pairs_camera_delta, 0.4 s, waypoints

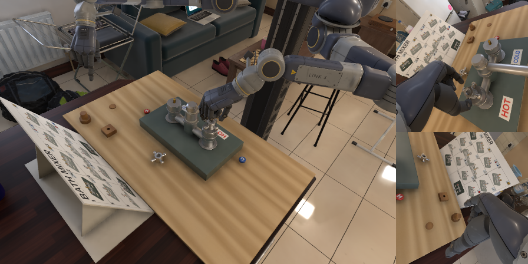R -366 -227 895, -7 68 73, 4 73 -68, 72, tips 15 -12 123, 15 105 124, 6 44 75, -10 40 66, -21 39 60. L 45 -46 778, -11 67 74, 99 4 11, 24, tips 15 -20 124, 15 -74 126, 6 -43 74, -10 -41 66, -22 -39 59. Base. Camera 713, 7 -68 -73

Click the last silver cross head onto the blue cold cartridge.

R: position x=+34 y=+39 z=-12 rotation rx=-0.1 ry=+1.2 rz=+1.1 grip=-27 thumb thumb_x=+0 thumb_y=+18 thumb_z=+2 index index_x=+0 index_y=-23 index_z=+2 middle middle_x=+1 middle_y=+0 middle_z=+0 ring ring_x=+0 ring_y=+1 ring_z=+0 little little_x=+0 little_y=+0 little_z=+0 | L: position x=+35 y=+1 z=-15 rotation rx=+0.3 ry=-4.5 rz=-5.3 grip=-14 thumb thumb_x=+1 thumb_y=-7 thumb_z=-1 index index_x=+1 index_y=+8 index_z=-1 middle middle_x=+0 middle_y=+0 middle_z=-1 ring ring_x=+0 ring_y=+0 ring_z=-1 little little_x=+0 little_y=+0 little_z=+0 | base forward=+0 left=+0 turn_left=+0.0
